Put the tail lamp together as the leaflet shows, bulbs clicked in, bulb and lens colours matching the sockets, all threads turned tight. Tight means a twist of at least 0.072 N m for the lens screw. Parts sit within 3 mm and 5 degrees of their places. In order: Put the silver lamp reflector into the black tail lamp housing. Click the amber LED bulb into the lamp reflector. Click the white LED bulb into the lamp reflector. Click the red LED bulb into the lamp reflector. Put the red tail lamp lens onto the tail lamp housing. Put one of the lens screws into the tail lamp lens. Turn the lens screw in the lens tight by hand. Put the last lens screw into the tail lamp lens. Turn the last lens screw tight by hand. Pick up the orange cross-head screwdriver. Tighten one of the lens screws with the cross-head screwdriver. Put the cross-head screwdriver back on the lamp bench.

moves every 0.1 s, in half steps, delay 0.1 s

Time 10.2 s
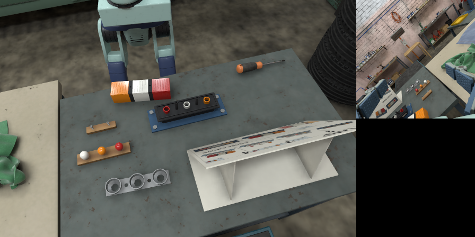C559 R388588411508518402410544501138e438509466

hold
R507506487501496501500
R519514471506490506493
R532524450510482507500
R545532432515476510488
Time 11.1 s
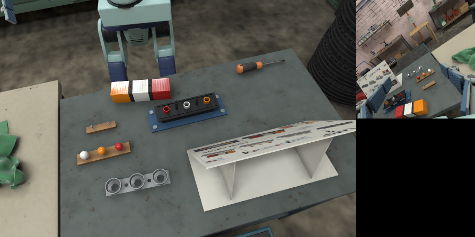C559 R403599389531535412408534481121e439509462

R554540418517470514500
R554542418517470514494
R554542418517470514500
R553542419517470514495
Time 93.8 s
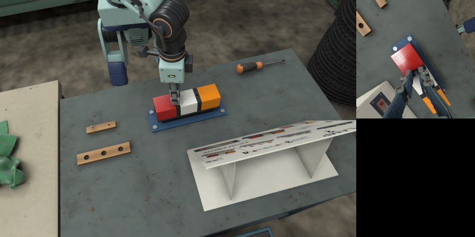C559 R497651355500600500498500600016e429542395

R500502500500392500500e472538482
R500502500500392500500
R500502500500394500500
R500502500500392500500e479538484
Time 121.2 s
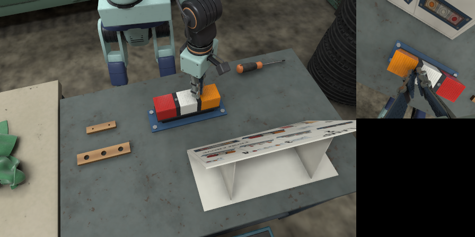C559 R514651359501600500446501416007e471526412

R499502499499500501508
hold
hold
R501500501500492500500
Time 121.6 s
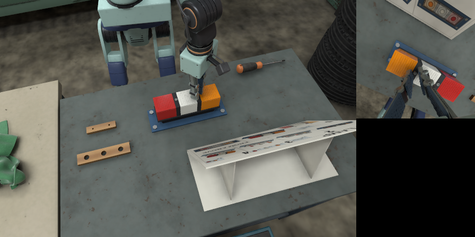C559 R514651359501600499446500416016e471526412

R501500501501464501500
R500500500501432501500e479506484
R501500499501410499500
R500500500501398499500
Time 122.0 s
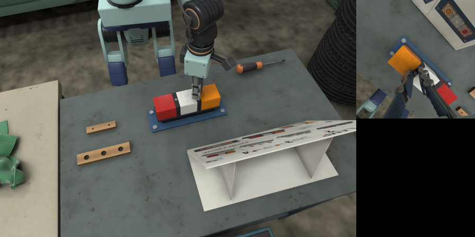C559 R514651359500600500480500402016e469527411

R501500501500396500500
R500500500500394500500
R500500500500392500500e468510478
R500502500500392500500
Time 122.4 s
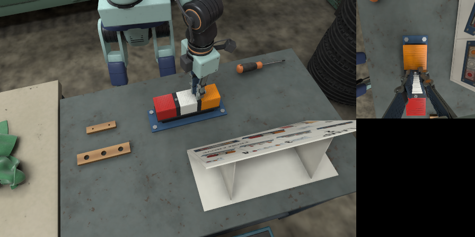C559 R514651359500600500557500418016e464528407

R500500500501394499500
R500500500501394499500
R500500500500394500500e471516478
R500502500500394500500
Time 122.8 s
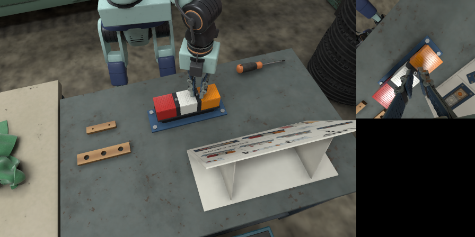C559 R514651359501600500599499485016e457530403

R500500500500392500500
R500500500500394500500e469522477
R499500501501392501500
R499502499501394501500
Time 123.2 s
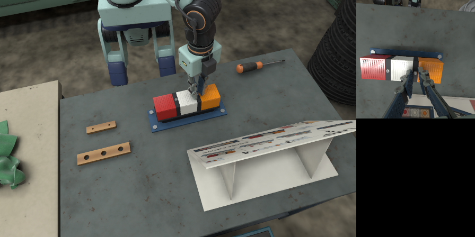C559 R514651359501600500578500563016e450535398

R501502501500392500500e469528477
R501500501500392500500
R500500500500392500500
R500500500500394500500e474530478
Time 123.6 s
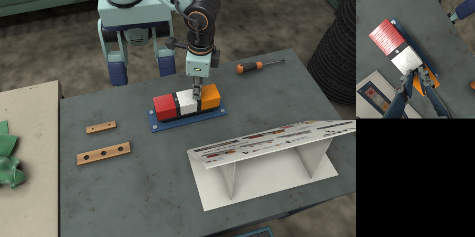C559 R514651359500600500507500600016e444540393

R500500500500392500500
R500500500500394500500
R500502500501392501500e478536480
R500502500501394501500
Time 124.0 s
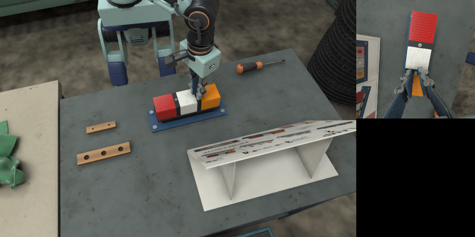C559 R514650359501600499432501573016e438547389

R500500500500394500500
R501500501500394500500e481534483
R500500500500392500500
R499502499500392500500
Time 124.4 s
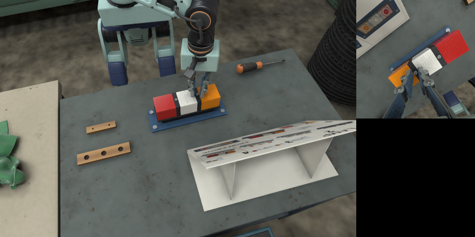C559 R514650359500600499400500500016e434554385

R500500500500392500500e486536486
R501500501501394501500
R500500500501406501500
R500500500500420500500e492524491
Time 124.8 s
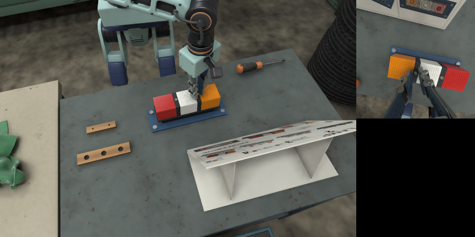C559 R514650359500600500431500428016e431562382

R500500500500452500500
R500500500500484500484
hold
hold
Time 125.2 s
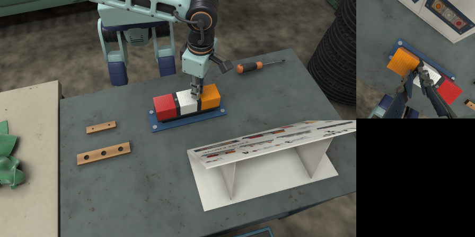C559 R514650359500600499455500411013e430565380

hold
hold
hold
R500502500500506500500
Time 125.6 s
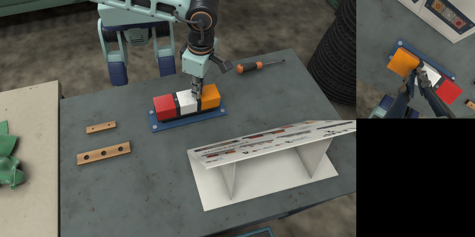C559 R514650359500600499455500411008e430565380

R500500500500534500500
R500500500500568500500
R500500500500590500500e508478509
R500500500500602500500
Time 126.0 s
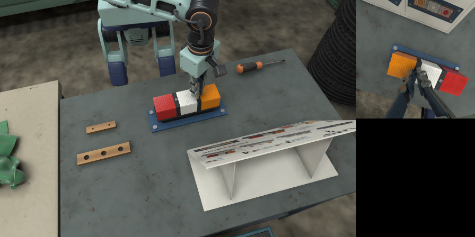C559 R514650359500600499426500432008e431562381

R500500500500606500500
R500502500500608500500e512470513
R500502500500606500500
R500502500500606500500e515468516
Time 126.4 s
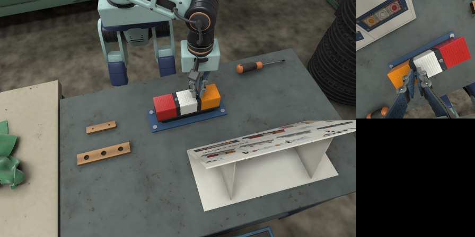C559 R514650359501600500400501506008e433556384

R500500500499608501500
R500500500499608501500e519468517
R500500500500608500500
R500502500500606500500
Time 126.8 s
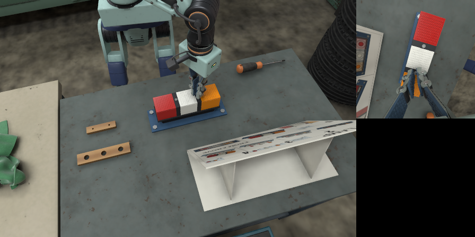C559 R514650359501600500436501577008e437549388

R500502500500608500500e525468517
R500502500499608501500
R500502500500608500500
R500500500500606500500e525476520
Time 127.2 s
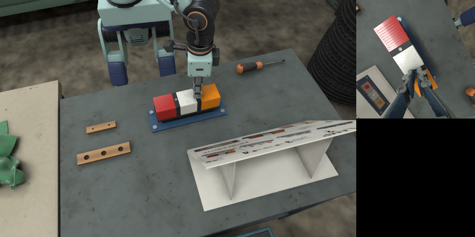C559 R514651359501600500514500599008e442541392

R500500500500606500500
R500502500500608500500
R500500500500606503500
R500500500500608503500e529482519
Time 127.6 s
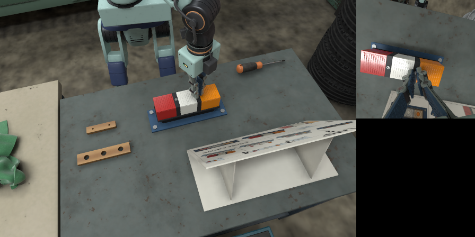C559 R514651359501600500581499558008e449536397

R500500500500608500500
R500502500499608499500
R500500500499606501500
R499500499499606501500
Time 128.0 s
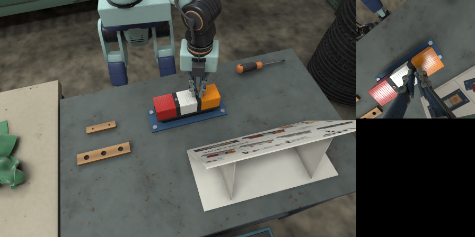C559 R514651359501600500598499479008e455531402

R499500499500606500500e525488517
R499500499500606500500
R499500499499608501500
R500500500499606501500
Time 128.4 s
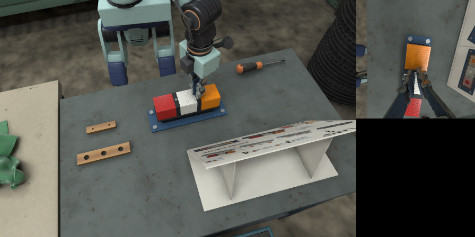C559 R514651359501600500551500414008e461528406

R499500499499606501500e525494515
R499500499500606500500
R499500499500598500500
R500500500499580501500
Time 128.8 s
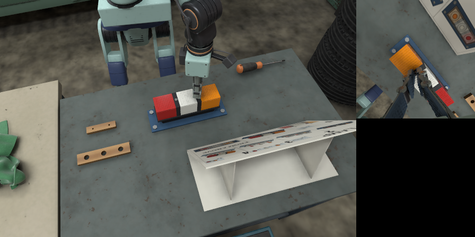C559 R514651359501600500474501403008e467527410

R500500500499548501500
hold
hold
R499500499500500500510
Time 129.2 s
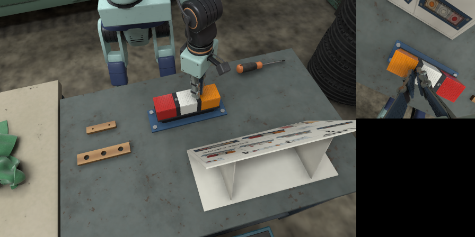C559 R514651359501600500446500416008e470526412

R499500499500500500508
hold
hold
R501500501501494501500
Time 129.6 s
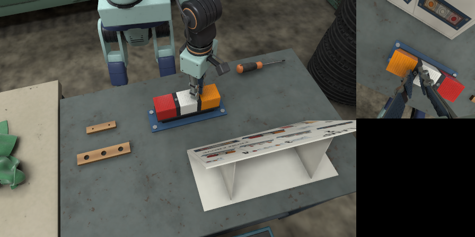C559 R514651359501600500446500416016e470526412

R501500501501464501500
R500502500500432500500
R499500499500410500500e473504484
R500500500500398500500
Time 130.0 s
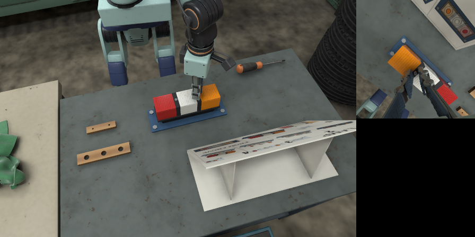C559 R514651359500600500480500402016e469526411

R500500500500396500500
R499500501501394499500
R500500500501392499500e467512477
R500502500500392500500
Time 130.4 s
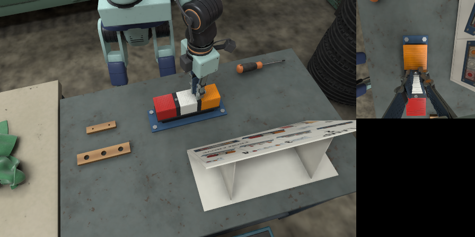C559 R514651359500600500556500417016e463528407

R500500500500392500500
R500500500500392500500e468516478
R500500500500392500500
R500502500501394501500
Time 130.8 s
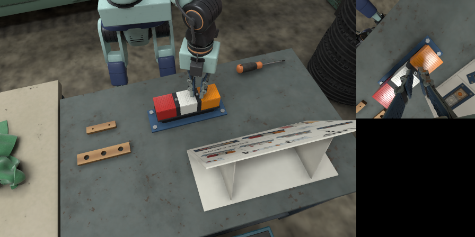C559 R514651359501600499599499486016e456531402

R500500500500394500500
R500500500501394499500e467524477
R500500500500392500500
R500502500500392500500e469528474
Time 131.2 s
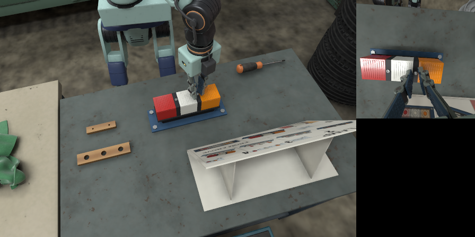C559 R514651359501600500578499563016e450535398

R501502501501394501500
R499500499501394501500
R500500500500392500500e471530478
R500500500500394500500
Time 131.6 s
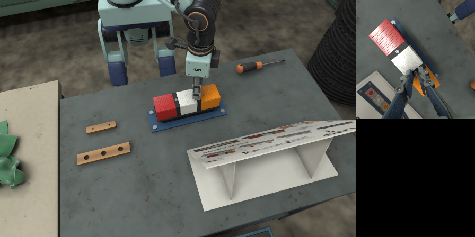C559 R514651359500600500507500600016e444541393

R500502500500394500500
R501502501500392500500e475536480
R500500500500392500500
R500500500501392499500
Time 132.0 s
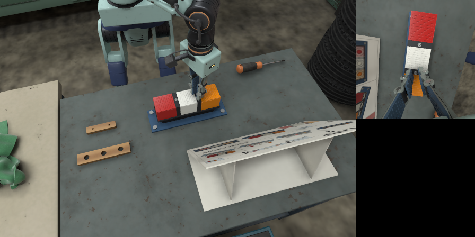C559 R514651359500600499431501573016e438548388

R500502500500394500500e482534481
R500502500500394500500
R500500500501394501500
R500500500500394500500e488534484
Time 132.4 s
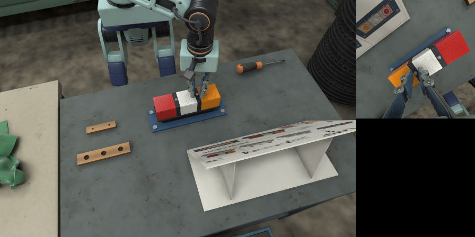C559 R514651359501600500400501500016e433555384

R503500500500392500500
R500502500500394500500e490534487
R500502500500404500500
R499500499500420500500
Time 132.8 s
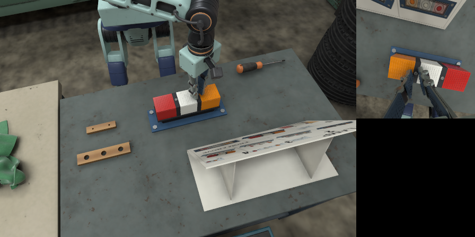C559 R514651359501600500431500428016e431562381

R500500500500452500500
R500500500500484500484
hold
hold
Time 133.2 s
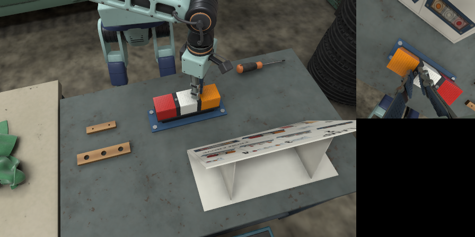C559 R514651359501600500455500411011e430565381

R500500500
R500500500500506500500e499504499
R500500500500536500500e501496501
R500500500500568500500
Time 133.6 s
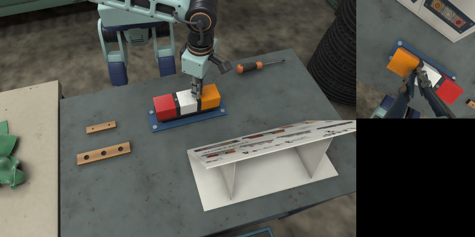C559 R514651359501600500450500413008e430565381

R500500500500590500500e508474509
R500500500499602501500
R500500500499606501500e514470512
R500500500500606500500
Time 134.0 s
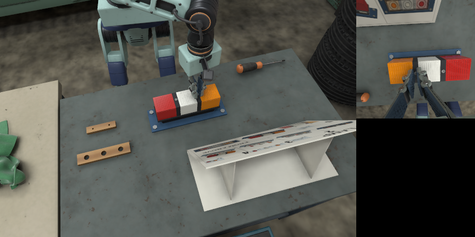C559 R514651359501600499406500466008e432560382

R500500500500608500500
R500500500500606500500e517468514
R500500500500608500500
R500500500500606500500
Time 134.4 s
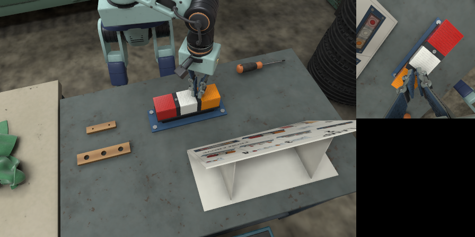C559 R514651359501600500411501546008e435553386

R500500500499606501500e522468517
R500500500499608501500
R500500500500608500500
R500500500500606500500e524472519
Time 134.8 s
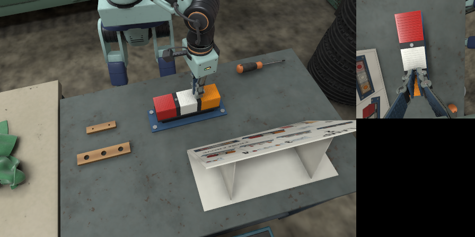C559 R514651359501600499473501596008e439545390

R500500500500608500500
R500500500500608500500
R500500500500608500500
R500500500500608500500e528478520
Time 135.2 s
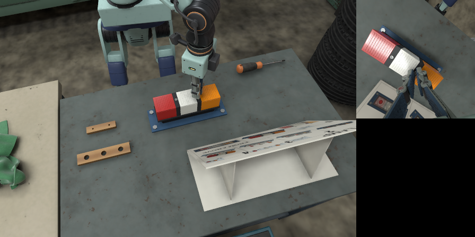C559 R514651359501600500552500585008e445539394

R500500500501606501500
R500500500500608500500
R500500500499606501500e531478520
R500500500499606501500
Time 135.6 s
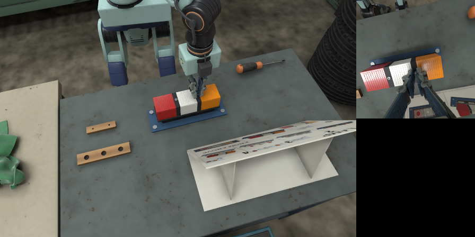C559 R514651359501600500598499520008e452534399

R500500500500608500500
R500500500500608500500
R500500500499608501500e526488519
R500500500499606501500
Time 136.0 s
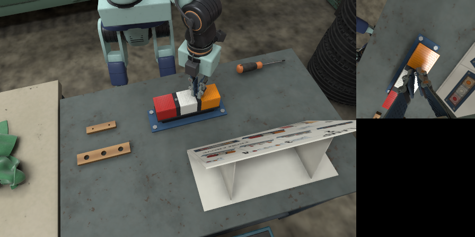C559 R514651359501600500581499442008e458530404

R500500500500606500500
R500500500500608500500
R500500500500608500500
R500500500500604500500
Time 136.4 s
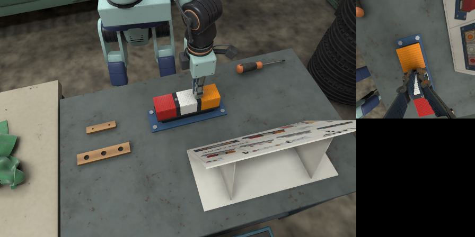C559 R514651359501600500512500401008e464528408

R500500500499594501500e521496513
R500500500499582501500
R499500499500548500500
Re511498506
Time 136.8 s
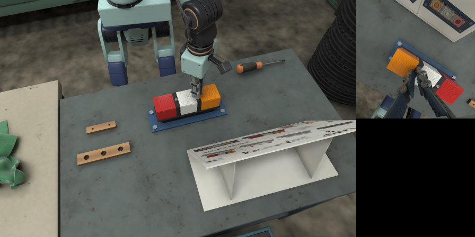C559 R514651359501600500449500414008e469526411

hold
hold
hold
hold
R500500500500500500510
